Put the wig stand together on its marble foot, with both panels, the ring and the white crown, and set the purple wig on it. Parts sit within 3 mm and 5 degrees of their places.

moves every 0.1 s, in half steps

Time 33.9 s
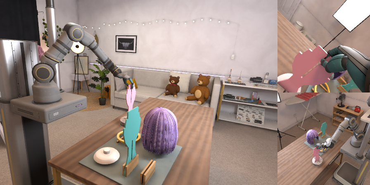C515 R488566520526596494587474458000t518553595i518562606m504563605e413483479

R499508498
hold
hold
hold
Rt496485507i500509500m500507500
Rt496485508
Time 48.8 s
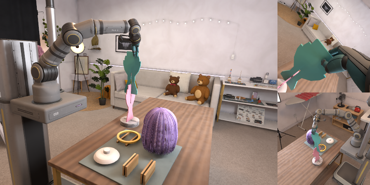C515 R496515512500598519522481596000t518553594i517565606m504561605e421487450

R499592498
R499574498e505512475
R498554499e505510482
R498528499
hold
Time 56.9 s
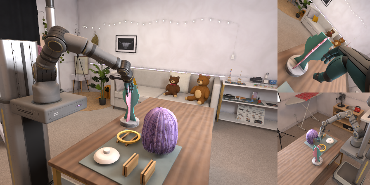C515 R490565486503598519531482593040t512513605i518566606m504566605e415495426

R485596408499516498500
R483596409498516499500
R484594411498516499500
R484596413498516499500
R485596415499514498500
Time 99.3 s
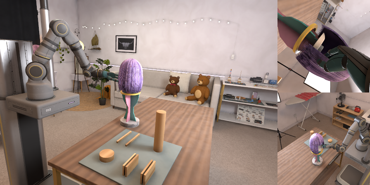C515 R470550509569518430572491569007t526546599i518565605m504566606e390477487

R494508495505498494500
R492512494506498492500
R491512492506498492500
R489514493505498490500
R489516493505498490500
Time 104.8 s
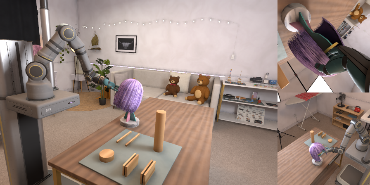C515 R470566510568516428566529569026t523533603i517571605m504571606e398482490

Rt498492501i500502500m500499500
Rt498492501i501500500
Rt498491501i501498500
Rt499491501i501497500
Rt499492500i501497500
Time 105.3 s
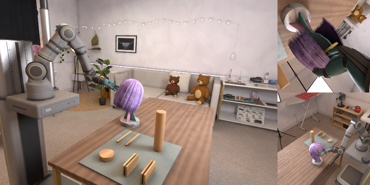C515 R470567510568516428566529569037t521521605i518570605m504571606e398482490

Ri500497500
Ri500499500
Ri499500499
Ri499501500
Ri500502500
R506496505501500502500t499500500
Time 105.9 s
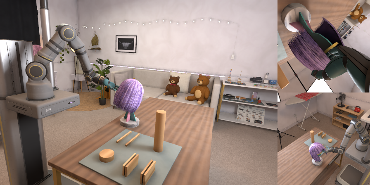C515 R470567510568516428566529569042t520516605i517570605m504571606e398482490

R508494512t497501500
R502494527i500501500
R489498539500500500500
R477504547501500502500t499501500
R470512545503500503500t499501500
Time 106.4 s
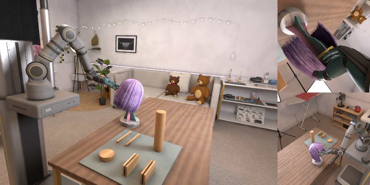C515 R468566517568517428566529569041t517517605i518571605m504571606e398483493

R467530529509500508500
R466546512514498510500t499500500
R470550499516498512500t499500500
R477544494514498510500
R486528494
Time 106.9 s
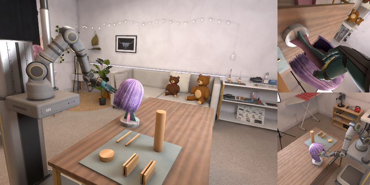C515 R462576520567528431563528572041t516517605i518571605m504571606e400485495

hold
hold
hold
R505498494504502501500
R509498489509504501500
R514498477509506503500
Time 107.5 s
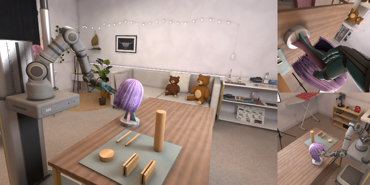C515 R462577519566531431564526572041t516517605i518571605m504571606e400486494

R515502466507504502500
R514506458504502501500
R513508454
R510506459
R508504466
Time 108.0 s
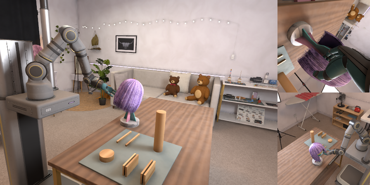C515 R465578511564533431565525572041t516517605i518571605m504571606e400485491

R506502479
R503502489
hold
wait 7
Rt506508500i500494500m500494499
Rt506510499
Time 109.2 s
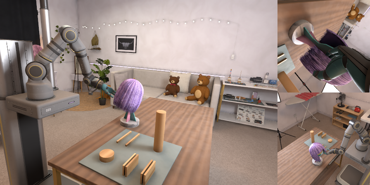C515 R465579509564533431565525572038t517519605i518570605m504569606e401484490

Rt505512498
Rt503513497i500495500m500498500
R499498498t502512497i501494500m500498500
Rt502510497m500498500
Rt501510497m500499500
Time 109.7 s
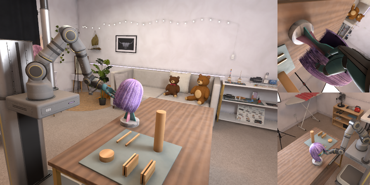C515 R466579509564533431565525572014t523536601i518563605m504564605e401485490

Rt501509497i499498500
Rt501508497i499500499m500501500
Rt501509497i498501499
Rt501509496i498501499
Rt501510495
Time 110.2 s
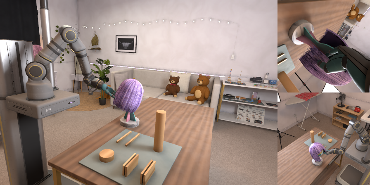C515 R465579509564533431565525572008t524545599i517566605m504566605e401484490

Rt501511494i499497500m499498500
Rt501511493i500496500m499496500
R502502499499502496500i501496501m500494500
R502506501495504491500
R502510501492506488500
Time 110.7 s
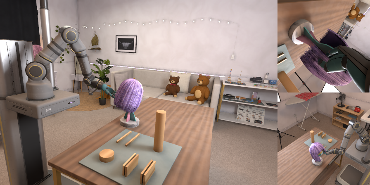C515 R466579509564531430566524571006t524548598i517568606m503566606e402485491

R502512501491506486500
R502512501491508484500
R502514501491508484500e528538523
R505514503491508484500
R505514503491506484500
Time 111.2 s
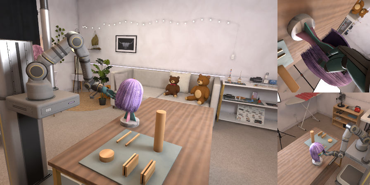C515 R466581510563520425571522567006t525548598i517567606m503566606e407493496

R505512503491506484500
R503512503491508484500
R503512503491508484500
R504512501491508484500
R507514502492506481500
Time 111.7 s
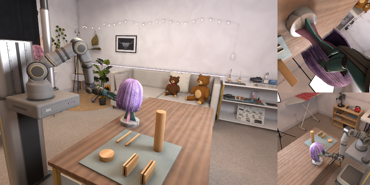C515 R467584511561507421577518561005t525548598i517567606m503565606e411501502

R509514501496506480500
R509516503498504480500
R509516503500504481500
R509518503500502481500
R511516503500504481500
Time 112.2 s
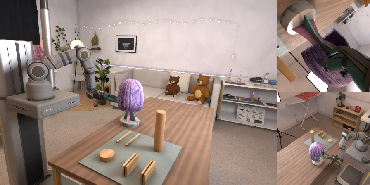C515 R469587512558496419581507558005t525548598i517567606m503565606e413511507

R511516501500502481500
R509514501501502483500
hold
R502504499
R500500500504496501500
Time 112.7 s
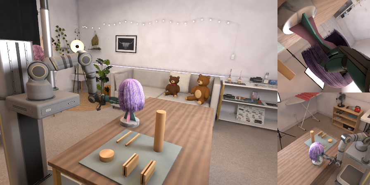C515 R471590512556491418583498556005t525549597i517567606m503565606e414518510

R499498498507494502500
R499498496509492503500
R499498496509494503500
Rt500499500m500499498
R501498498502498501500t500498500i501495499
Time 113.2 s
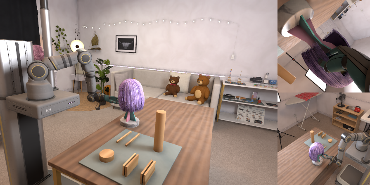C515 R471590512560496420580497560006t525548598i517567606m503565606e414515509

Rt500498500
Rt500500499i501494499m501498499
R499500498t500503498i501494499m501497499
Rt493493504i501502500m500504500
Rt493487505i500507500m499506500
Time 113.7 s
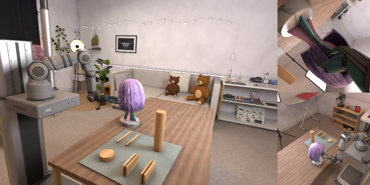C515 R471590512560496420580497560011t522542600i519565605m504566604e414515508

Rt495488504i499508500m499507500
Rt499488503i499507500
Rt499488502i500502500m500501500
Rt496489501i500499500
Rt494491501m500500501
